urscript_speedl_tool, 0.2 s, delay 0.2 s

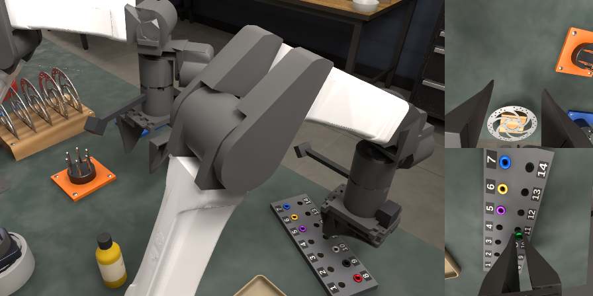R 188 487 425, 3 100 1, 74 -3 67, 13. L -152 418 533, -7 100 -1, -71 -5 70, 75. Camera 525, 0 60 80, 100 0 0

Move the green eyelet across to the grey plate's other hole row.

speedl(in_tool([0.001, -0.002, 0.011, 0.05, 0.01, 0.00]), a=5) # right
rq_move(246) # right
speedl(in_tool([0.000, 0.000, 0.000, 0.00, 0.00, 0.00]), a=5) # left
rq_move(0) # left
